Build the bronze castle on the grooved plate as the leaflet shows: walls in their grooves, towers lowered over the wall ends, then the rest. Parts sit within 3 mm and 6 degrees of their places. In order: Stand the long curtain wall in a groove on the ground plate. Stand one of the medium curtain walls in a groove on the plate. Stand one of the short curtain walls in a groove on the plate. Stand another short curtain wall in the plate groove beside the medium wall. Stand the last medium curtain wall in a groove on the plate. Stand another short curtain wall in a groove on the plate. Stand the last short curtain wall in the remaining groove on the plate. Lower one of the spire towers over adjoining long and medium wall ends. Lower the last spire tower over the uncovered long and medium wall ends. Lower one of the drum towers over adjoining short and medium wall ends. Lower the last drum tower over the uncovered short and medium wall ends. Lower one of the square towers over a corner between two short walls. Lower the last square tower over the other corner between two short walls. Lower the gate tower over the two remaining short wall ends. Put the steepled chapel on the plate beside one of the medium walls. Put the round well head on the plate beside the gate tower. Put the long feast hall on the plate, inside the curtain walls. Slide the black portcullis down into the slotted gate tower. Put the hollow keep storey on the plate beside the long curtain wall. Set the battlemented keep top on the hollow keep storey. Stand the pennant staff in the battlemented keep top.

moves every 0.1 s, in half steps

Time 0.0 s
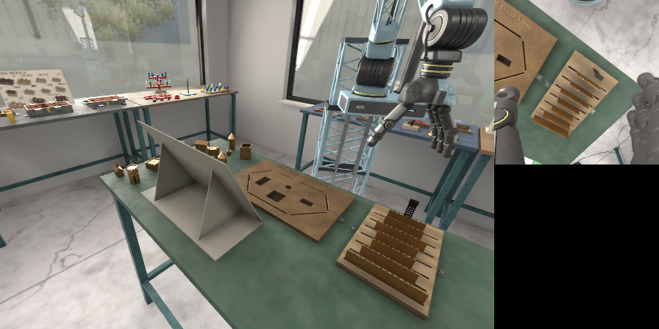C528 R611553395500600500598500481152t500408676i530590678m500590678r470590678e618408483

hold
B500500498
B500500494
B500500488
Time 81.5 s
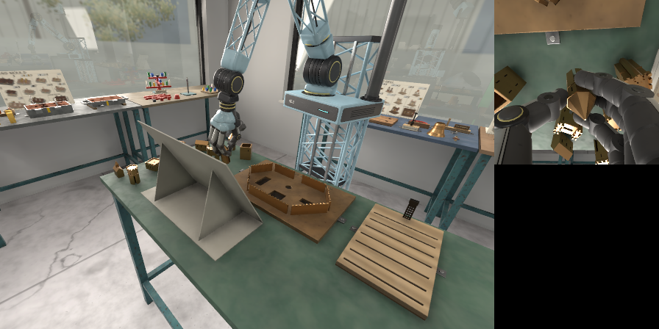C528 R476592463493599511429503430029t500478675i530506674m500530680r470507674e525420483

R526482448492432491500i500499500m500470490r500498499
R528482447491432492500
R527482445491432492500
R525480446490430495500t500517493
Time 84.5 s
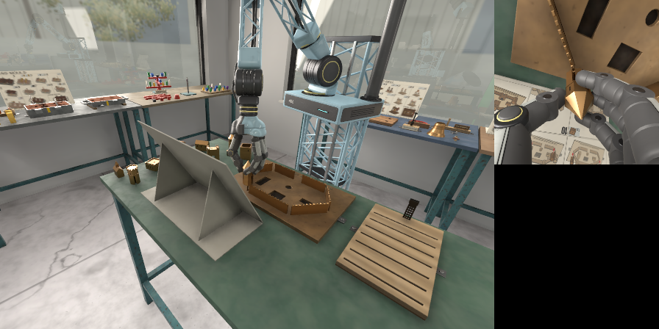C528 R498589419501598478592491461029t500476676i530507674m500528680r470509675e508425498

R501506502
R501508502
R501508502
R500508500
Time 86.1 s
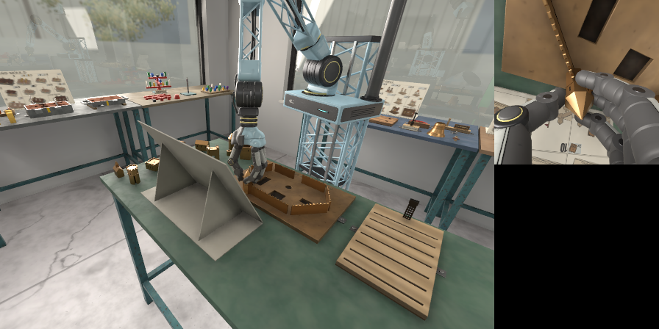C528 R498597419501598478592491461029t500476676i530507674m500528680r470509675e506430491

R502500499t500507498m500487496
Rt500501500m500499500
R503498500t500499500i500501500m500501500r500501500
R504498499
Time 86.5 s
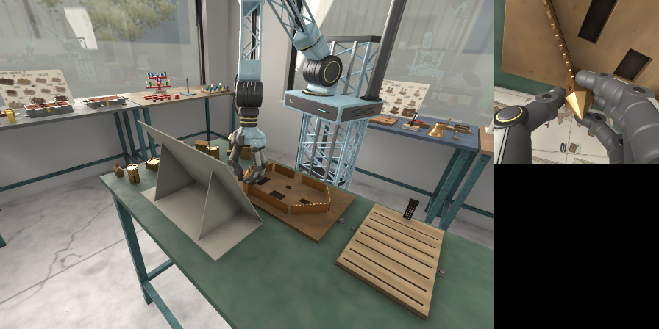C528 R499597419501598478592491461032t500474677i530507674m500529680r470509675e506430491

Rt500499499i500502500m500501499r500502500
R504496499i500502500r500502500
R503480500t500496500i500506501m500505500r500506501
R501460504t500493499i500516502m500506499r500516502
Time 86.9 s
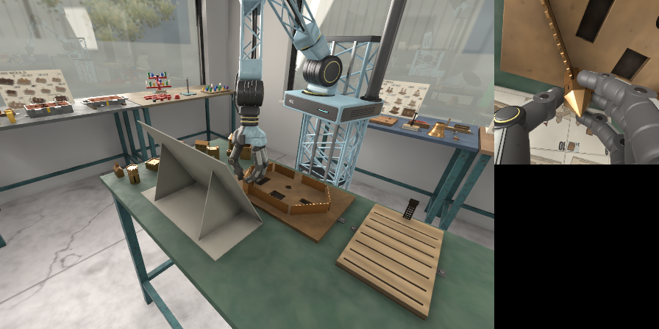C528 R499597419501598478592491461035t500472676i530509674m500530679r470510675e507429492

R497440524502504499500t500489499i500521503m500508499r500520503
R491434545503508497500t500487499i500522502m500508499r500521502
R485452571505514496500t500488500i500518502m500509500r500517502
R481478594505518496500t500490500i500515501m500510500r500515501
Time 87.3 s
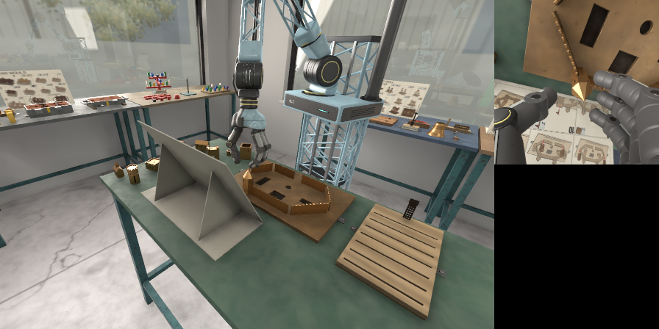C528 R498584428500598480589491456058t500459676i530533677m500540678r470533678e511421506

R479492603506520495500t500490500i500514500m500511499r500514500
R477496608506520495500t500489500i500513500m500512500r500513500
R477496608506520495500t500488500i500513500m500512500r500512500
R478496606507522496500t500492500m500507500
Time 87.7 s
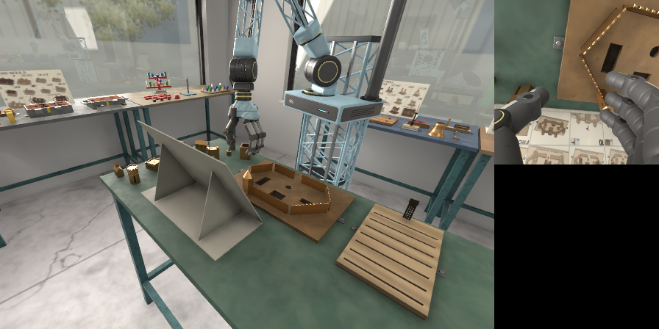C528 R493582451501599483581489442082t500448676i530549678m500553678r470549678e513416521

R480496605507522496500t500496500m500503500
R480496605507520496500m500499500
R477496605507520496500m500498500
R478496606507520496500
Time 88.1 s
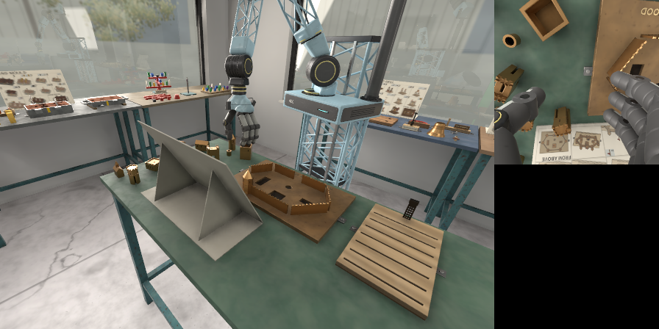C528 R489581471501599487572490431088t500444676i530554678m500556678r470553678e517413533

R477496605506520498500
R480496605507522499500
R480496605509522498500m500499500
R479496603509520498500
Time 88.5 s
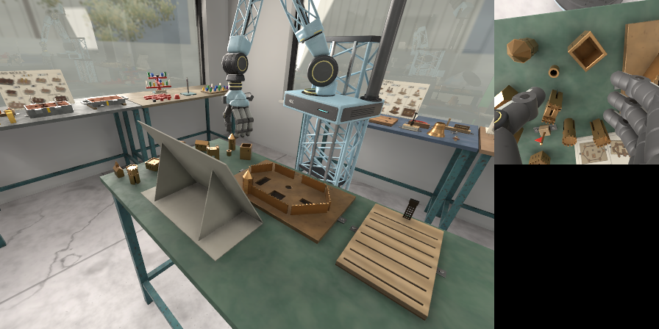C528 R484581494501600491560492420087t500444676i530554678m500555678r470553678e521411544

R477496602507520499500
R480498596507520499500
R485510574506514498500
R489524549504510499500
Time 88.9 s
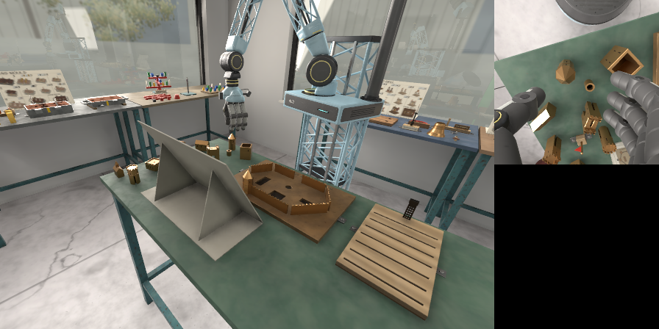C528 R480581517502600495547495412087t500444676i530554678m500554678r470553678e524410552

R493528525
R498522507
R502512499
R502506499
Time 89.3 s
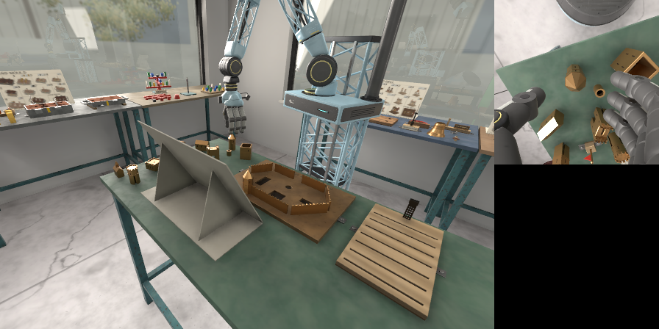C528 R479586520502600496545496411087t500444676i530554678m500554678r470553678e520413552

hold
hold
hold
R500516500t500504500i500496500m500497500r500497500
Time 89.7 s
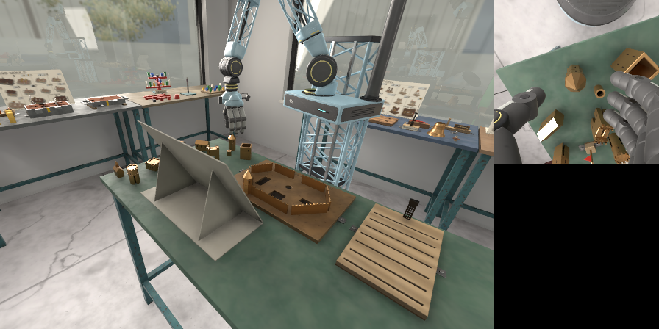C528 R479586520502600497545496411087t500444676i530554678m500554678r470553678e520413551

R502534499t500507500i500493500m500493500r500493500
R502546499t500510500i500490500m500490500r500490500
R502546499t500512500i500489500m500489500r500489500
R502542499t500512500i500488500m500488500r500488500
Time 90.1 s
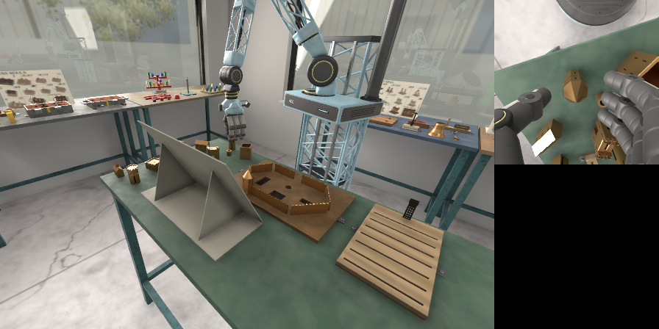C528 R479596520502600496545496411066t500454676i530543678m500544678r470543678e511418548

R500536500t500512500i500488500m500488500r500488500
R500526500t500512500i500488500m500488500r500488500
R500514500t500512500i500488500m500488500r500488500
R501506502t500512500i500488500m500488500r500488500
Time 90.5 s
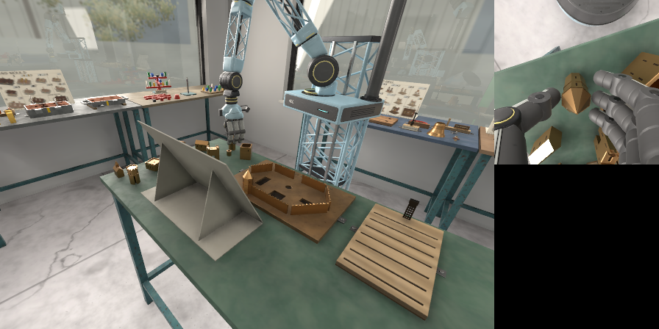C528 R479601520502600497545496411039t500467676i530529678m500530679r470529679e506422545

Rt500512500i500488500m500488500r500488500
Rt500511500i500494500m500494500r500494500
Rt500499500i500495500m500499500r500494500
Rt500506498i500498499m500494498r500497499
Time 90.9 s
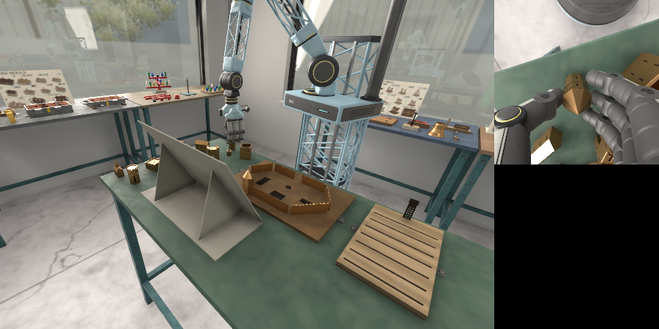C528 R479601520502600497545496411032t500471677i530521678m500526679r470520679e506421544

Rt500515494i500494498m500488496r500493497
Rt500525490i500490496m500485495r500490496
Rt500526489i500490496m500483494r500490496
Ri500492497m500480493r500492497
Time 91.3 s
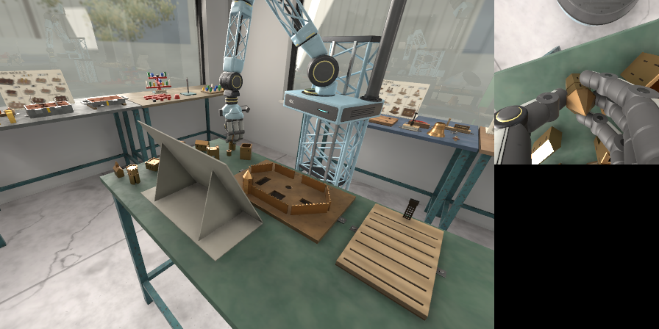C528 R479601520502600497545496411029t500478674i530511674m500530680r470510675e506422544

Rt500520492m500475492
Rt500517494m500473492
Rr500499500
R502496499m500472491
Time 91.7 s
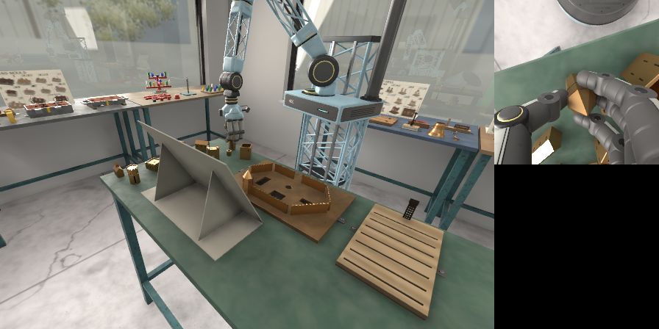C528 R479601520502600497545496411028t500479674i530508674m500531680r470507673e506422544

R502480499
R502458496500502500500
R507432483500508500500t500518493i500499500m500471491r500499500
R514414467500518500500
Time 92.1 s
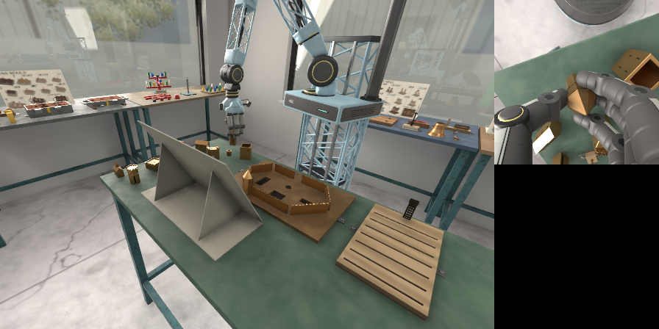C528 R480591518501600497541497409029t500479675i530508673m500531680r470507674e513416546

R523424441500530500500
R533446419502540499500e550466448
R536472410502544499500e527482445
R534486415500544500500e512494455
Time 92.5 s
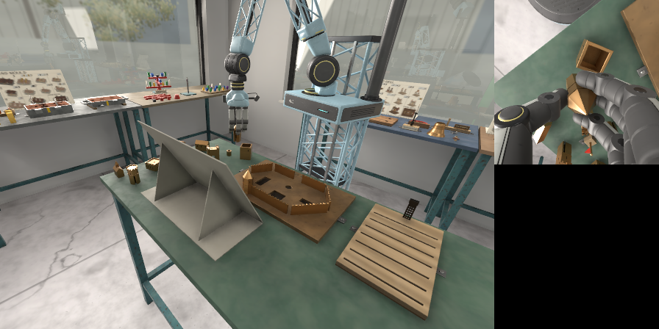C528 R487581501500600498512498401028t500479675i530508673m500531680r470506674e525408537

R533494419500542500500t500516494i500500501m500472491r500501501e500500460
R533494419500540500500e498504464
R533494416500540500500t500515495i500501501e498504464
R536492416498542501500t500514494m500476492r500501500e500506466
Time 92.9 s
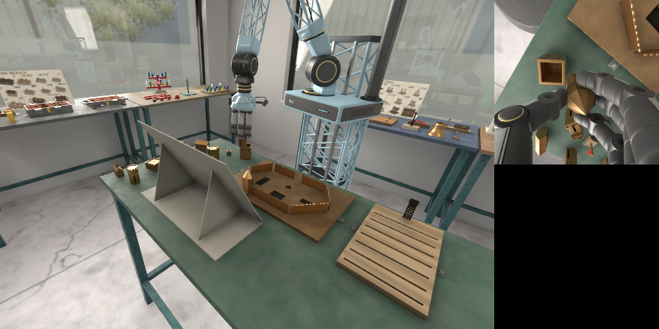C528 R494581483499600499481499402029t500478675i530508674m500530680r470507674e525408527

R536492416498544501500t500513495i500502500m500478493e497506463
R534492417498542501500i500502501r500502501e499506459
R531492420498540501500t500512496m500475492e508506451
R532492421498540501500
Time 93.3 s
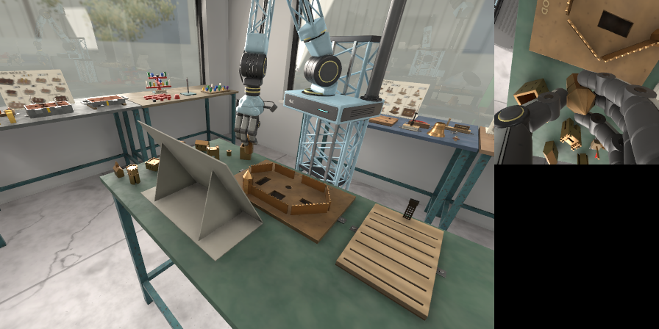C528 R500580467498600499455498411029t500478676i530510675m500530680r470508675e525409517

R534492423500540500500
R532492421498540501500m500478493
R533494419498540501500t500512496i500501500m500480494r500501500
R534492417498542501500t500511496
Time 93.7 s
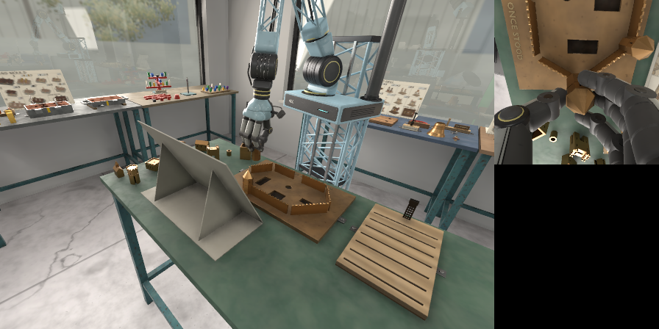C528 R508579447497600500427498431029t500477676i530510675m500529680r470509675e530409503

R536492413498544501500t500510496r500502500
R536492413497544503500i500501500m500478493
R538492409497544503500e526512438
R539492405498546501500t500513495m500477492r500499500e526514438
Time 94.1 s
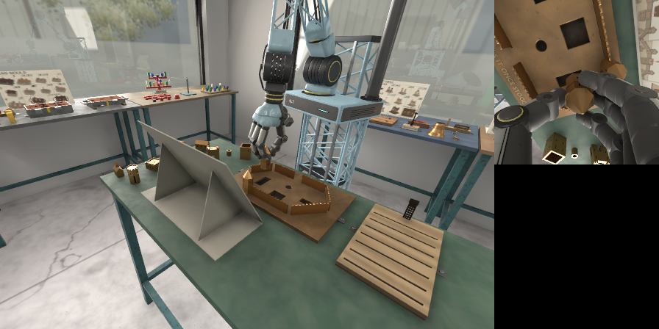C528 R516578428496600501408496460029t500476676i530511675m500528680r470511675e535411489

R538492403498548501500t500515494i500499499e531516436
R541492404498550504500t500516494i500498499m500477492r500498499e536518434
R542490402497550505500t500517494m500476492r500498499
R539490402495548504500
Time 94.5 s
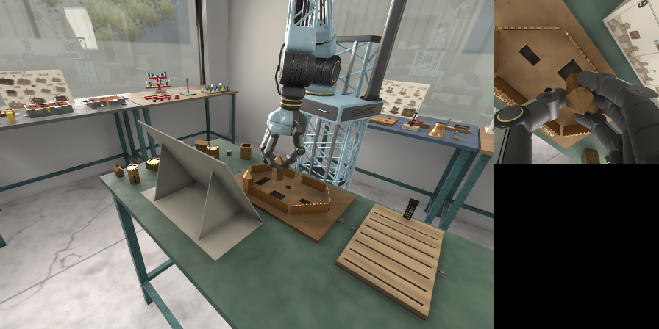C528 R525577406494600502400494497029t500476676i530510675m500529680r470509675e543415475

R539492402497548503500
R538494406497546503500
R532508424497538503500
R520532453497524503500t500515494
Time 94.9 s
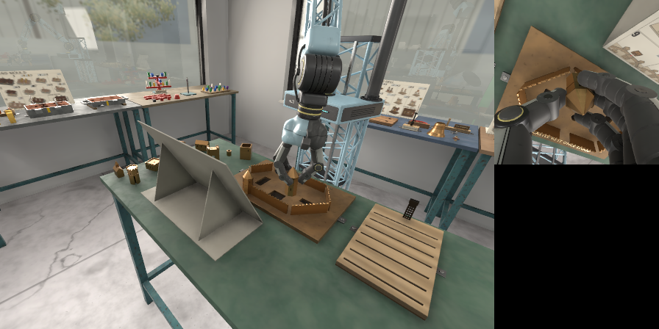C528 R533579388493600502404492528029t500477676i530510675m500529680r470508674e550421462

R507544481498512501500
R502534496
R500518503
hold
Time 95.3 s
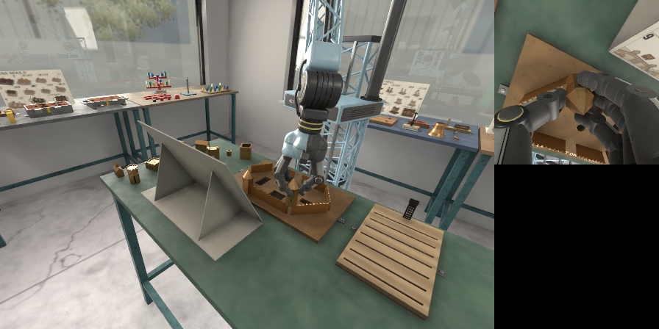C528 R533586387493600502405492531029t500477676i530510675m500529680r470508674e551426455

R501498502
R500496500
hold
hold
Rt500514495
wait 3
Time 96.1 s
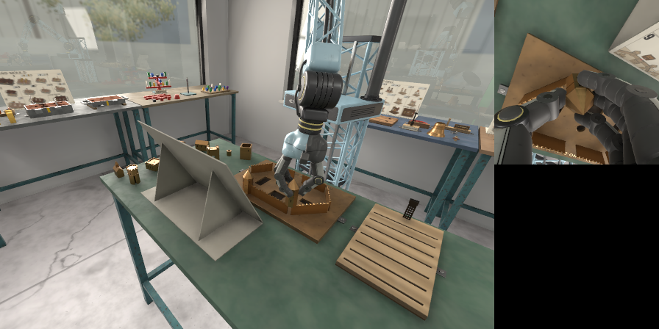C528 R533586386493600502405492531029t500476676i530510675m500529680r470508674e551426455

R500496503501500502500
R501498504501500504500
R503500503
R500502503500500503500
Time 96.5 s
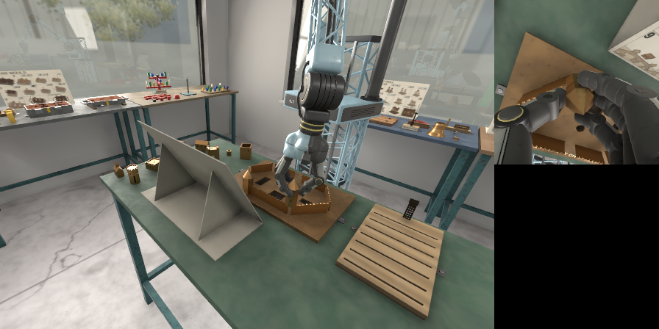C528 R533587387491600503405490531029t500476676i530510675m500529680r470508674e552426454

R498506501
R500508500e498506494
R502506499e496506495
R500506503e499506496
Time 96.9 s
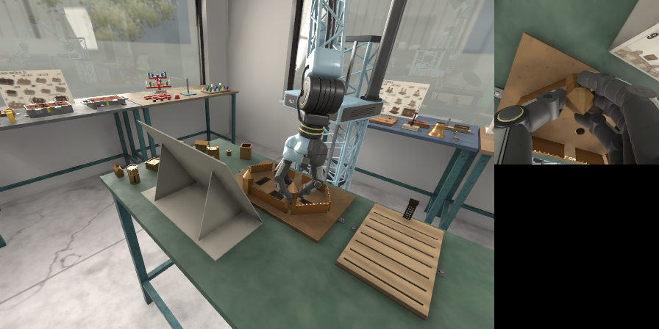C528 R533589387490599503405490531029t500476676i530510675m500529680r470508674e552427453

R500506503498500501500e500506494
R501506502
R500506500
R500506500
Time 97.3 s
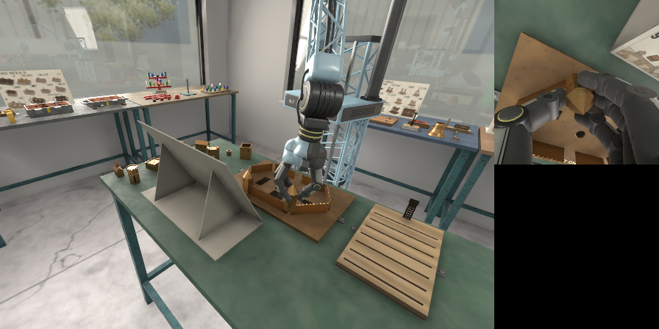C528 R533592387490599502405490531029t500476676i530510675m500529680r470508674e552428451

R500506500
R501506502
R501508502
R500508500
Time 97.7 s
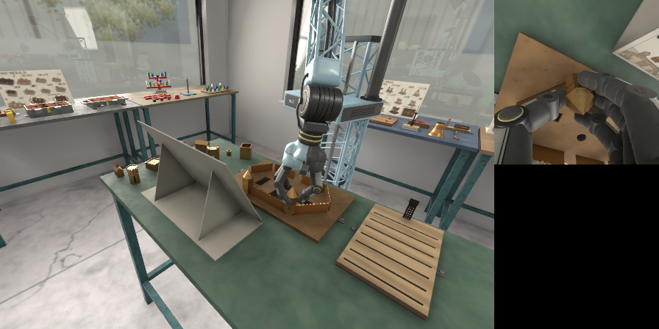C528 R533594387490599502405490531029t500476676i530510675m500529680r470508674e552430450

R500506500
R498506501
R500506503
R500506500
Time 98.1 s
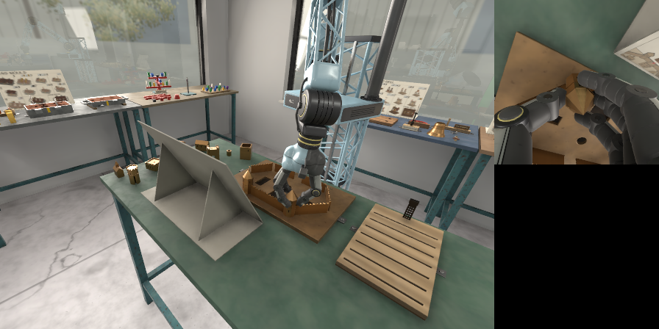C528 R533597387490599502405490531029t500476676i530510675m500529680r470508674e552431449

R500502500
hold
hold
R498496501t500511497m500481494
R497498503t500504499m500492498
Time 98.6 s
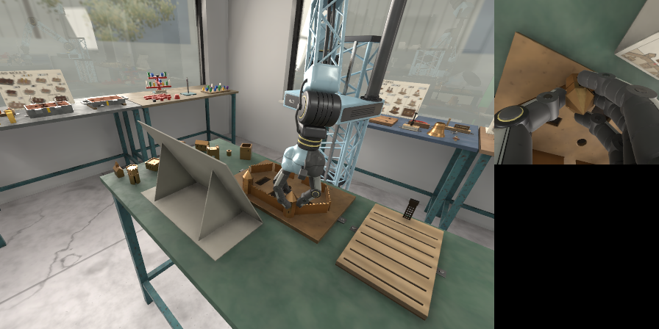C528 R533597387490599502405490531029t500476676i530510675m500529680r470508674e552432448

R497498503t500499500m500501500
R497498503i500501500r500501500
R494498502i500502500m500501500r500502500
R494494502t500500499
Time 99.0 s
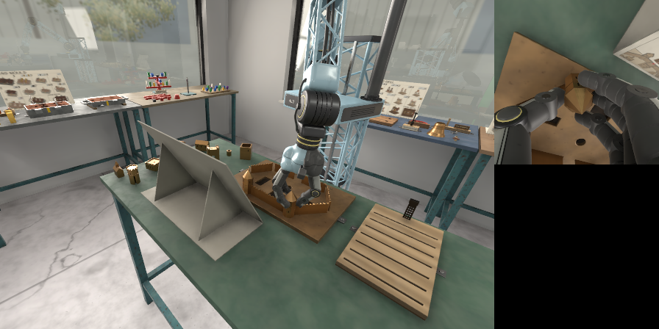C528 R532597387490599502405490531033t500473677i530511675m500530680r470509674e551431448

R497478503t500499499i500504500m500503499r500504500
R497458503t500495499i500510501m500505499r500510501
R488434510500496500500t500492499i500516503m500507498r500518503
R474422525502490499500t500489499i500519503m500507499r500520503
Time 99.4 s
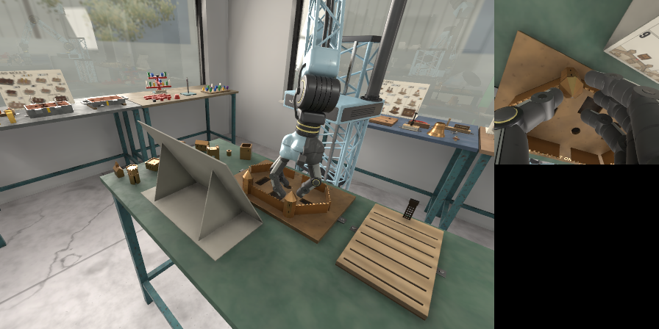C528 R530586389490599502405490529044t500468676i530522676m500535679r470521676e552426454

R453436546503482497500t500489500i500518503m500508499r500519503
R433462563503474497500t500489500i500516501m500509499r500516501e450470567
R421488571502470496500t500489500i500514500m500510499r500515500
R418500576502470496500t500488500i500513500m500511500r500514500
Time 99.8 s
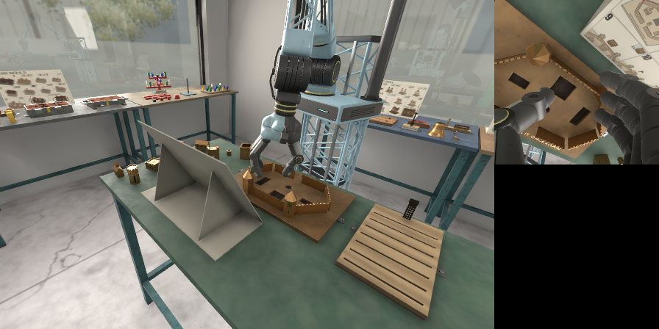C528 R515579402491600501401491509067t500455676i530541678m500546678r470541678e543419468

R419506578502468496500t500492500m500507500
R420506575502468499500i500506500m500503500
R418506576502470499500m500499500
R420504575500470497500m500498500
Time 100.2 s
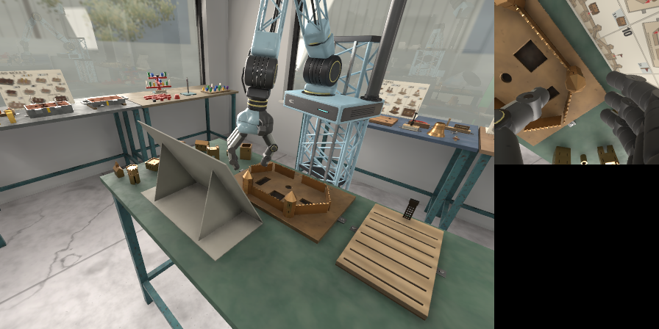C528 R498581419493600500401493485077t500449676i530548678m500550678r470548678e531418480

R418504576502470496500e439504567
R418506576502468499500e440508565
R417506575502468499500
R420506575500470497500
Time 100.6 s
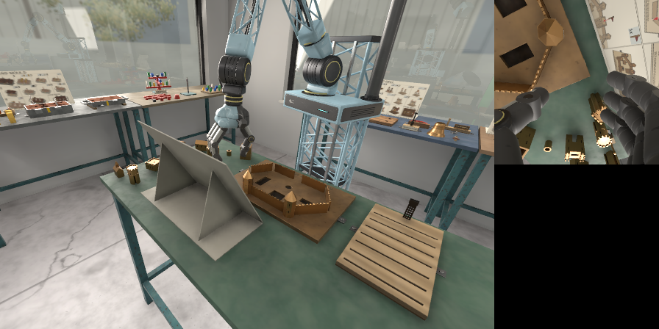C528 R480582435494600500408495462076t500449676i530548678m500549678r470548678e518419494

R420506575500470497500
R418506576499468498500
R420504575500468500500
R418506576502470499500
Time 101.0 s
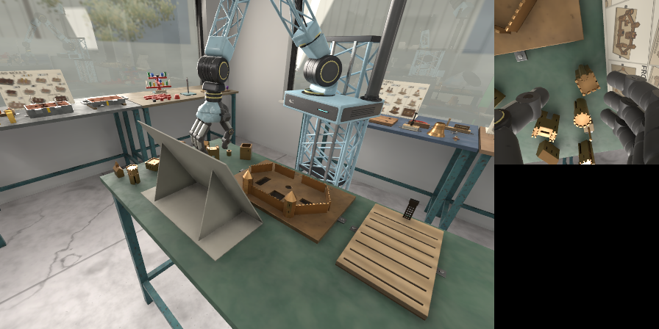C528 R463583452496600498419496441076t500449676i530548678m500549678r470548678e508422509

R421506574500470497500e453524578
R424508571499472498500e458526576
R441516557500478500500e464526553
R461526537500484500500
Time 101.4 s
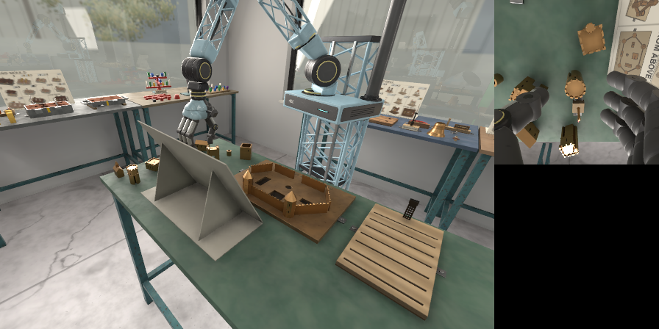C528 R448586466498600498432497427076t500449676i530548678m500549678r470548678e498428524

R480530517
R494524505
R500514500
hold
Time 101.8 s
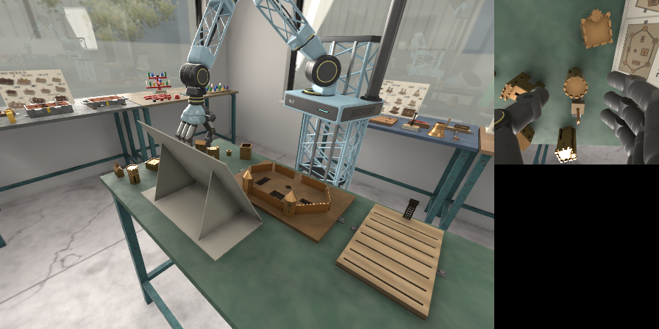C528 R447590467498600497433497425076t500449676i530548678m500549678r470548678e495431525

hold
hold
hold
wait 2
R500500497
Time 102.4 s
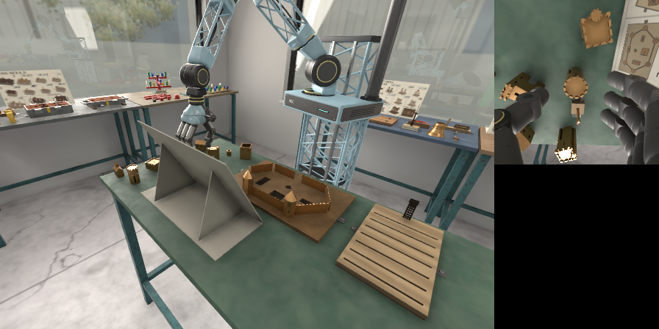C528 R447590467498600497433497426076t500449676i530548678m500549678r470548678e495431525

hold
hold
hold
R501518502t500504500i500497500m500497500r500497500
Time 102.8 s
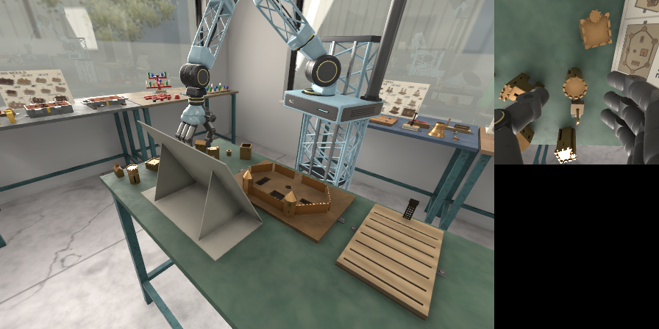C528 R447590467498600497433497426076t500449676i530548678m500549678r470548678e495431524

R500534500500498500500t500507500i500493500m500493500r500493500
R500542500t500510500i500490500m500490500r500490500
R498538501t500512500i500488500m500488500r500488500
R500530500t500512500i500488500m500488500r500488500
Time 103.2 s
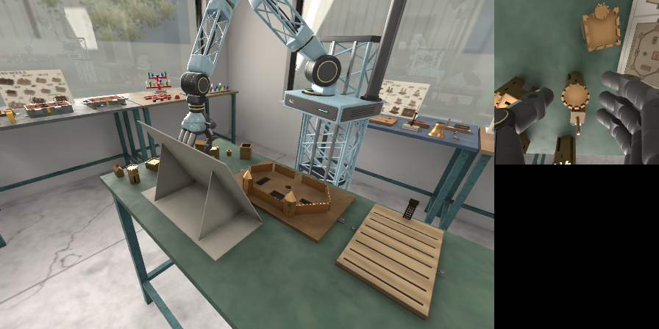C528 R447598467498600498434497425059t500457676i530540678m500540678r470540678e491436522

R502518499t500512500i500488500m500488500r500488500
R500508500t500512500i500488500m500488500r500488500
Rt500512500i500488500m500488500r500488500
Rt500512500i500489500m500488500r500489500
